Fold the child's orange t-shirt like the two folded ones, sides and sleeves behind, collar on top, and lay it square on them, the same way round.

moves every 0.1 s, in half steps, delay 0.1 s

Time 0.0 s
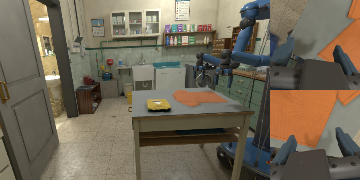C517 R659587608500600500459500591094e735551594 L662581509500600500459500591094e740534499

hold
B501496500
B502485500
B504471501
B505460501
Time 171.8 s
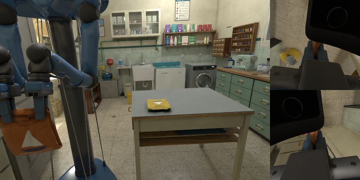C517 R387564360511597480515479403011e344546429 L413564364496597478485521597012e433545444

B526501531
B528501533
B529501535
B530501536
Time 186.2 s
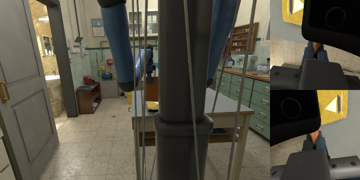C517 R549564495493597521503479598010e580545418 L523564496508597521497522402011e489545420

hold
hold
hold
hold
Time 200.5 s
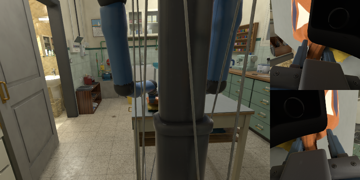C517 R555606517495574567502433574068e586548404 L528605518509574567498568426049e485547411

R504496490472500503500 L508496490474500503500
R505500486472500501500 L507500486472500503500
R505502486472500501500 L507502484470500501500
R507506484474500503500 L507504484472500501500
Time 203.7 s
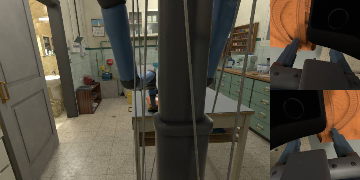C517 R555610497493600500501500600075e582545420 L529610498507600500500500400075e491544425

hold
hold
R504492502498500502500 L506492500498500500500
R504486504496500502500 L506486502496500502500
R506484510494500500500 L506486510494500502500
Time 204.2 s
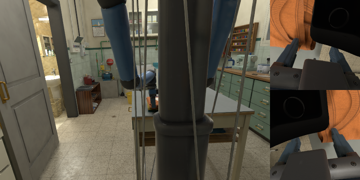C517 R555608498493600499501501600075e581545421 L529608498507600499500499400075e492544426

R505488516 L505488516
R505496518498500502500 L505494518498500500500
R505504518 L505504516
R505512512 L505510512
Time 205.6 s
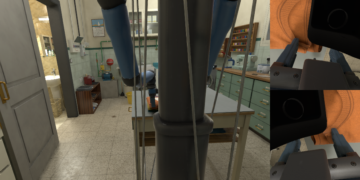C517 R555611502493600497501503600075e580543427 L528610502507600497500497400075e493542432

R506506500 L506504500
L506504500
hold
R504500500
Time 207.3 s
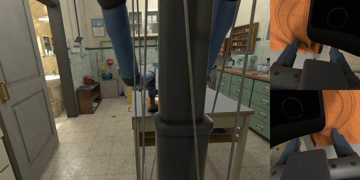C517 R554613502493600497501503600075e580543428 L528613502507600497500497400075e493541432

hold
hold
R506504500 L506504500
R506506500 L506506500
hold
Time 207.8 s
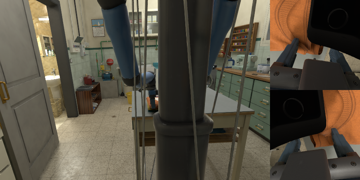C517 R555613502493600497501503600075e580543428 L528613502507600497500497400075e493541432

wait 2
R504502498 L504500498
R504500494 L504500494
R504500492 L506500492
R504502490 L506500490
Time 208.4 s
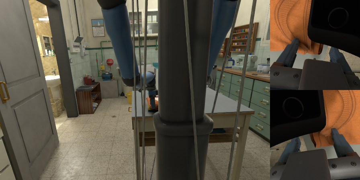C517 R554613501493600497501503600075e580543427 L528613502507600497500497400075e493542431

R505502488 L505500488
R507502486 L505502486
R507502488 L507502488
L506500492
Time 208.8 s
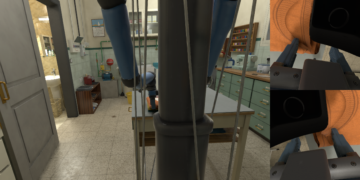C517 R555613499493600497500503600075e581544424 L529613499507600497500497400075e493543429

hold
hold
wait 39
R504500494 L506500494
R504500490 L504500490
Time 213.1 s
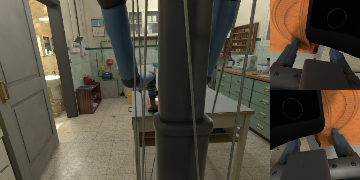C517 R555613499493600497500503600075e581544424 L529613499507600497500497400075e492543429

R507500488 L505502488
R507502488 L505502488
R505502488 L507500488
R505498488 L507498488
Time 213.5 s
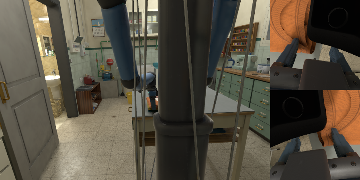C517 R555613496493600497501503600075e581545422 L529613496507600497500497400075e492543426

R506494492 L504494492
R506488498 L504488496
R504482500 L506482500
R504478500 L506476500
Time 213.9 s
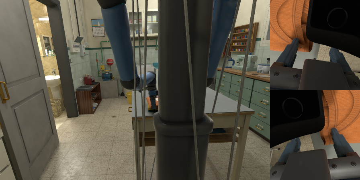C517 R555610495493600497501503600075e582545421 L529611495507600497500497400075e491544425

R506472500502500500500 L506470500
R506468500 L504468498502500502500
R504480500502500502500 L504480498
R504492500 L506494500502500500500
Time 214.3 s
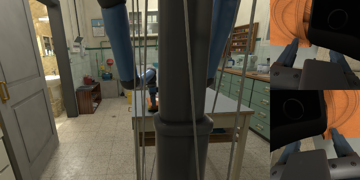C517 R555605495493600498501502600075e582545420 L529605495507600498500498400075e491544425

L506498500
R506500500
R508500500500500500519 L504498500500500500519
R518492499502500502500 L494490498502500500500
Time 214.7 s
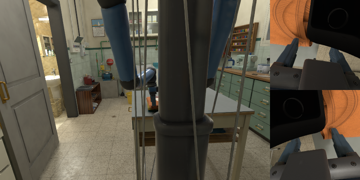C517 R555605495493600498501502600075e582545419 L528605495507600498500498400075e491544424

R528482497506500504500 L482482497504500498500
R536474496508500504500 L474474497506500496500
R542470494508498504500 L468470494506502496500
R548468492508498504500 L464466494508502496500
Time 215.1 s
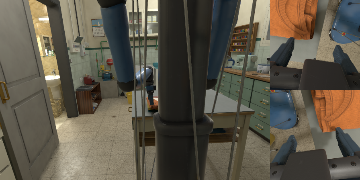C517 R561600494490599503500497600094e584546415 L522600495510599502500502400094e487546419

R550466494508500506500 L460464494508500496500
R552464493508500506500 L460464496508500496500
R552464493508500506500 L460464496508500494500
R548466492508500506500 L462464494508500494500
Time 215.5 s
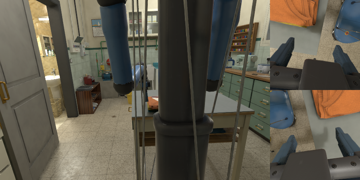C517 R571592493486599509500491600094e587547409 L512592494514599509500509400094e483547413

R546468494508500504500 L466466494506500496500
R540474496506500504500 L472472497506500498500
R534480496504500504500 L478478497504500498500
R522488497 L488486497
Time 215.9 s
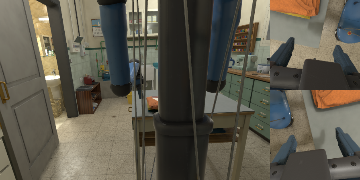C517 R579585492483598513501487599094e588548407 L505586492517598513500513401094e481548409

L500494498502500500500
hold
hold
hold
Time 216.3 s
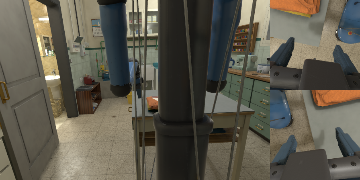C517 R579585492483598513501487599094e588548407 L504585492518597514500514401094e481548408

hold
hold
hold
hold
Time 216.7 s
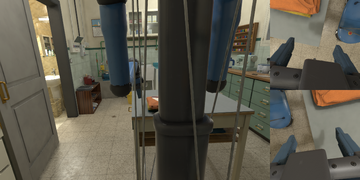C517 R579585492483598513501487599094e588548407 L504585492517597514500514401094e481548408

hold
hold
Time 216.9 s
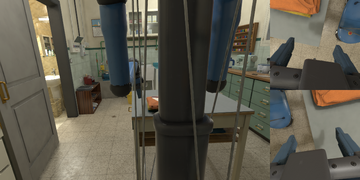C517 R579585492483598513501487599094e588548407 L504585492517597514500514401094e481548408

hold
hold
hold
hold
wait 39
done
